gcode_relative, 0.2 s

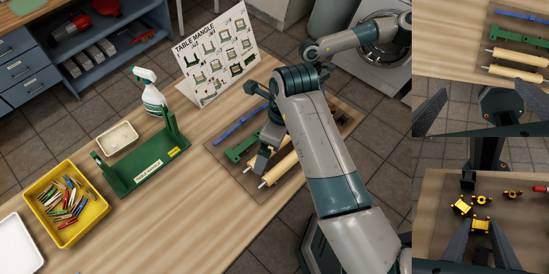R 544 -300 33, -51 24 -83, 42 91 0, 36. L 640 167 361, 0 0 -100, 0 -100 0, 128. Base. Camera 610 511 994, 27 -41 -87, -87 -49 -4

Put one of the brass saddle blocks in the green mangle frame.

T1 G91 G1 X-0.4 Y-0.1 Z-0.3 A-0.4 B-0.2 C0.0 S0.0
